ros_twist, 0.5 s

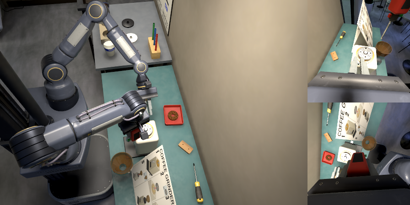R 386 -202 389, 0 1 -100, -94 -35 0, 42. L 479 -58 257, 5 -79 -62, -100 -6 0, 8. Base. Camera 338 -600 1281, 15 50 -85, 98 -20 5

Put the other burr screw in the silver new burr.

right_twist: {linear: {x: 0.000, y: 0.000, z: 0.000}, angular: {x: 0.00, y: 0.00, z: 0.00}}
right_gripper: {position: 0.032}
left_twist: {linear: {x: -0.039, y: -0.015, z: -0.026}, angular: {x: 0.01, y: 0.00, z: -0.09}}
left_gripper: {position: 0.000}
cmd_vel: {linear: {x: 0.000, y: 0.000}, angular: {z: 0.000}}
